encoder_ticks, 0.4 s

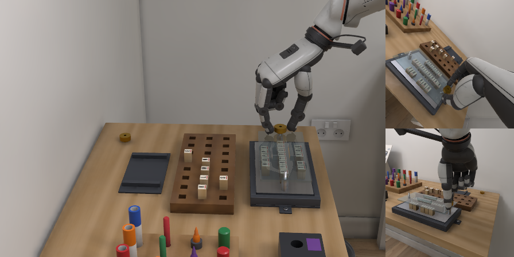R joints 80 9 107 23 71 -114, 276 -469 78, 1 -1 -100, 99 -11 1, 16, tips 21 41 177, 22 92 179, 9 63 102, -14 58 90, -31 57 81. Torso joints 365. Base. Camera 781 586 642, -25 -86 -44, -96 28 -2
2964,2145,3264,2306,2853,745,16,21,41,177,22,92,179,9,63,102,-14,58,90,-31,57,81,365,0,0,2048

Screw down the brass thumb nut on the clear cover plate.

2964,2145,3264,2305,2853,746,3,0,50,177,42,83,179,9,63,101,-14,58,90,-31,57,81,365,0,0,2048
